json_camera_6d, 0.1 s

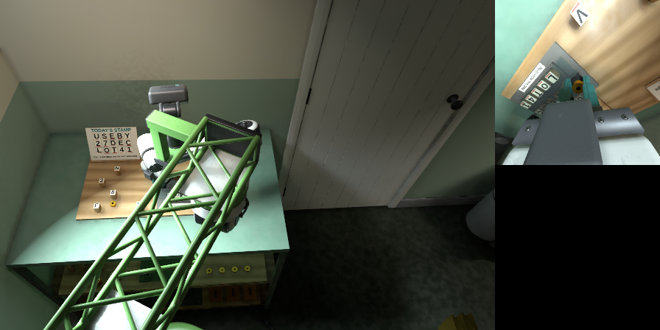R -356 71 1409, -6 61 79, -87 -42 26, 22. Base. Camera 1266, 6 -61 -79
{"arm": {"position": [-0.356, 0.071, 1.409], "rotation": [-0.487, 0.677, -0.552, -0.871, -0.418, 0.257], "gripper": 0.022}, "base": [0.000, 0.000, 0.000]}

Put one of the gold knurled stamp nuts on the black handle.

{"arm": {"position": [-0.359, 0.071, 1.412], "rotation": [-0.858, 0.378, -0.349, -0.511, -0.700, 0.499], "gripper": 0.000}, "base": [0.000, 0.000, 0.000]}
